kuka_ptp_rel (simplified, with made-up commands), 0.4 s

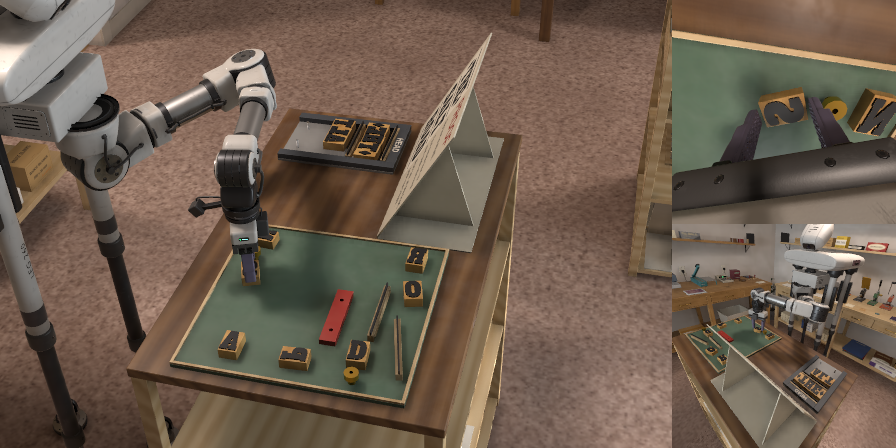R joints -56 98 80 134 78 91 79, 572 -71 39, 1 0 -100, -37 93 -1, 56. Torso joints 611. Base. Camera 1181 -1363 1226, -25 75 -61, 96 28 -5

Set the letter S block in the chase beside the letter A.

PTP_REL {A1 0.20, A2 -0.09, A3 0.63, A4 -0.12, A5 0.34, A6 -0.06, A7 0.22}
GRIP(39.9)
